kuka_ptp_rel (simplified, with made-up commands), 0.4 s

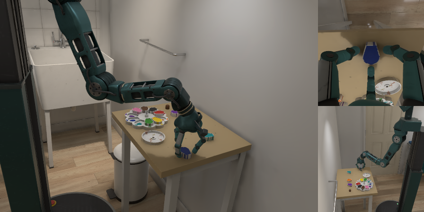R joints 33 16 88 10 -66 164, 474 -236 824, -1 0 -100, -95 32 1, 59, tips 0 -37 152, 34 19 153, -33 19 153. Torso joints 708. Base. Camera 127 -958 1344, 28 87 -41, 96 -28 7

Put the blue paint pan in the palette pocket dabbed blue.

PTP_REL {A1 0.01, A2 -0.02, A3 0.05, A4 0.00, A5 -0.02, A6 0.00}
GRIP(23.0)
SET_thumb({thumb_x 0.0, thumb_y 4.0, thumb_z 1.1})
SET_index({index_x -6.2, index_y -3.0, index_z -0.8})
SET_middle({middle_x 6.5, middle_y -4.0, middle_z -1.2})
